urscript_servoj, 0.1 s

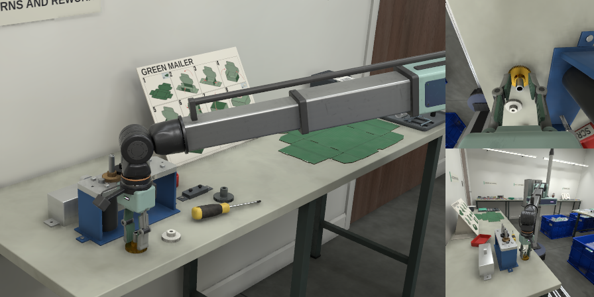R joints 35 80 231 231 0 -80 145, 793 -520 804, 0 0 -100, 0 -100 0, 33. Torso joints 704. Camera 1678 520 1581, -69 -62 -38, -68 73 5
servoj([0.6101, 1.3940, 0.231, 0.231, -0.0009, -1.3962, 2.5308])
rq_move(168)
set_torso([0.704])

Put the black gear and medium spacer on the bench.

servoj([0.6101, 1.4010, 0.230, 0.230, -0.0006, -1.4034, 2.5307])
